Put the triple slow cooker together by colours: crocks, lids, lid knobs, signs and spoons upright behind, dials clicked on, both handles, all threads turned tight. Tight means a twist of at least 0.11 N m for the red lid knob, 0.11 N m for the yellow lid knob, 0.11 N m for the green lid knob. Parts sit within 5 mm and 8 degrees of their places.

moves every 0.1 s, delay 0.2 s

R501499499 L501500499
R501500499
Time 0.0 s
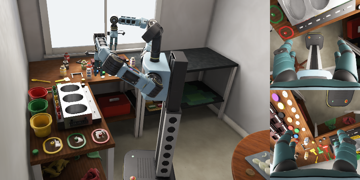C529 R466666721500600500500500400112t519434631i519566631m481566631r481434631e542621719 L450671611500600500500500600112t519566631i519434631m481434631r481566631e478629541

Re499497501 Le499498500
Re500494502 Le498495499
Re501490503 Le497491498
Re501487505 Le496488497
Re501484505 Le495486497
Re501482505 Le495485497
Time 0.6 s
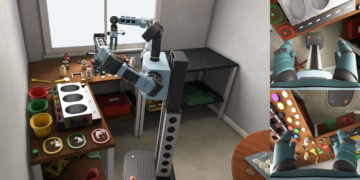C529 R466667721500600500500500400112t519434631i519566631m481566631r481434631e542618720 L450671611500600500500500600112t519566631i519434631m481434631r481566631e477627540

Re500481505 Le495484497
Re500481505 Le495484497
Re499481505 Le495484498
Re499482504 Le496486498
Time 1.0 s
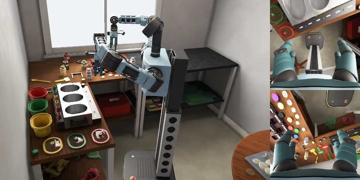C529 R466667721500600500500500400112t519434631i519566631m481566631r481434631e543612722 L450671611500600500500500600112t519566631i519434631m481434631r481566631e476622539

Re499485503 Le497488499
Re499489503 Le498491499
R502498498
hold
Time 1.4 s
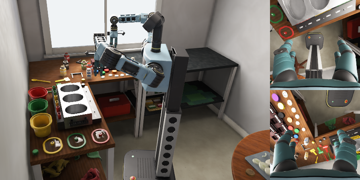C529 R466667721500600500500500400112t519434631i519566631m481566631r481434631e542608722 L450671611500600500500500600112t519566631i519434631m481434631r481566631e475618538

hold
hold
R501499499
R502500500499500501500
R503501501498501501500
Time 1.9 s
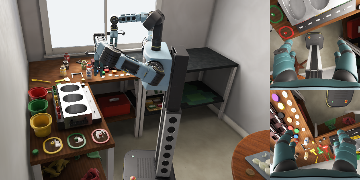C529 R466667721500600500500500400112t519434631i519566631m481566631r481434631e543606723 L450671611500600500500500600112t519566631i519434631m481434631r481566631e474617538

R505504503496502502500e507511507
R507507503493502503500e510518511
R508511503491502504500e513525514
R508515500488502504500e513531515
